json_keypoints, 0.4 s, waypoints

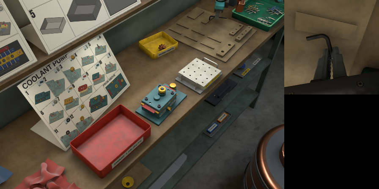R 719 -410 42, 5 -17 -99, 20 -96 17, 6. Camera 455 1112 961, 30 -63 -72, -90 -43 -1
{"arm": {"points": [713.4, -389.8, 160.3, 716.4, -397.0, 39.8, 721.6, -422.1, 44.3]}}

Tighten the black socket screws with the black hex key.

{"arm": {"points": [624.5, -366.7, 159.6, 659.6, -391.0, 46.8, 677.5, -403.8, 57.8]}}
